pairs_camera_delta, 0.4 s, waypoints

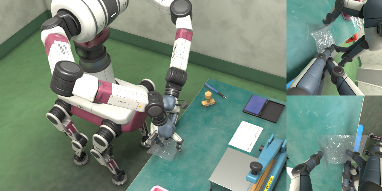R 105 198 1565, 28 72 64, -84 -13 53, 60, tips 0 -39 145, 23 100 131, 0 38 147, -23 103 129. L 76 145 1610, -26 95 -17, -73 -31 -60, 0, tips 0 -21 143, 23 -9 155, 0 -33 158, -23 -10 155. Camera 1268, -12 -71 -69

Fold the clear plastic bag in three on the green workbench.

R: position x=-3 y=-1 z=+6 rotation rx=+0.2 ry=-0.7 rz=-0.4 grip=+10 thumb thumb_x=+0 thumb_y=-5 thumb_z=+0 index index_x=+0 index_y=+4 index_z=-3 middle middle_x=+0 middle_y=+5 middle_z=+0 ring ring_x=+0 ring_y=+0 ring_z=+0 | L: position x=+2 y=+3 z=+3 rotation rx=+0.3 ry=-0.1 rz=+0.0 thumb thumb_x=+0 thumb_y=-17 thumb_z=-11 index index_x=+0 index_y=+0 index_z=+0 middle middle_x=+0 middle_y=+23 middle_z=-2
